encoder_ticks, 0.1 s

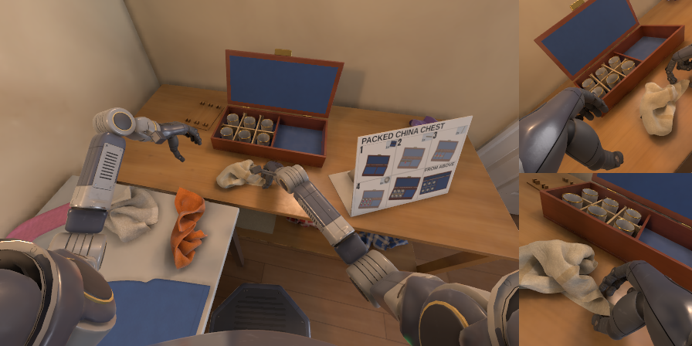R joints 13 25 -50 74 10 -50 45, 548 8 803, 0 34 -94, 100 -1 0, 38, tips 15 21 124, 24 73 126, 6 73 125, -10 40 67, -21 39 59. L joints 56 47 -53 83 63 -75 -22, 555 267 963, 0 -19 -98, -88 46 -9, 67, tips 15 -6 125, 21 -88 126, 4 -88 126, -13 -89 121, -28 -90 109. Torso joints 630. Base. Head 3 55. Camera 106 5 1481, 58 3 -82, 5 -100 0
2201,2330,1475,2890,2160,1482,2559,38,15,21,124,24,73,126,6,73,125,-10,40,67,-21,39,59,2681,2578,1447,2990,2770,1192,1801,67,15,-6,125,21,-88,126,4,-88,126,-13,-89,121,-28,-90,109,630,0,0,2048,2083,2670

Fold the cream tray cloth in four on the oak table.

2201,2330,1475,2891,2160,1481,2559,30,15,24,124,24,69,126,6,70,125,-10,40,66,-21,39,59,2681,2578,1447,2990,2770,1192,1802,67,15,-6,125,21,-88,126,4,-88,126,-13,-88,121,-28,-91,109,630,0,0,2048,2083,2670
